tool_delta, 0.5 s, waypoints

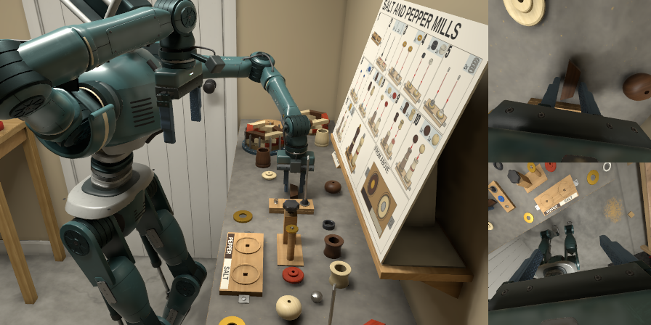R -123 295 742, 0 100 0, -31 0 -95, 110. L 153 637 1070, 0 100 0, 100 0 -10, 36. Base. Camera 662, 0 45 89, 100 0 0

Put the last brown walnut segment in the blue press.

R500500500 L500500509500500500500 B500500500
